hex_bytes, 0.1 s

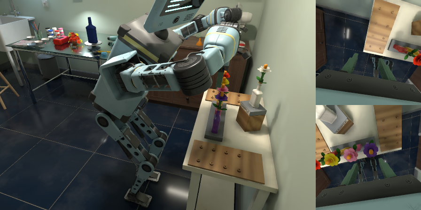R 271 413 824, 0 100 -1, -32 -1 -95, 60. L 410 423 1234, 0 100 -1, -31 -1 -95, 60. Base. Camera 1479, 0 55 84, 100 -1 0

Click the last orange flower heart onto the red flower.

7E892A812800800800740800800800800800800755800800800
